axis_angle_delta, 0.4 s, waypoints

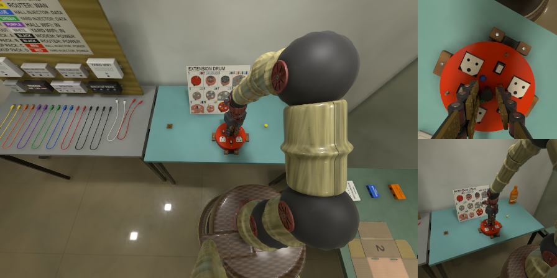R 475 31 61, 0 0 -100, -40 91 0, 28. Base. Camera 39 187 860, 45 -4 -89, -8 -100 0

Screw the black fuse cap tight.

position: 0.0 0.1 0.0; rotation: 0.00 0.01 1.00 55.4
base: 0.0 0.0 0.0
